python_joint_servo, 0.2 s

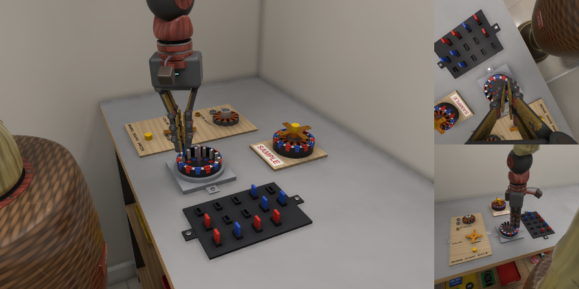R joints -28 -2 35 121 -4 26 -46, 365 167 100, 2 -2 -100, -97 22 -3, 4. Torso joints 261. Camera 335 -479 471, 13 85 -51, 99 -16 -1
arm.servo_j([-0.483, -0.043, 0.606, 2.110, -0.068, 0.458, -0.800])
arm.gripper.move(0.004)
torso.move(0.261)

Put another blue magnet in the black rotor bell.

arm.servo_j([-0.563, -0.009, 0.611, 2.074, -0.030, 0.457, -0.596])
arm.gripper.move(0.000)
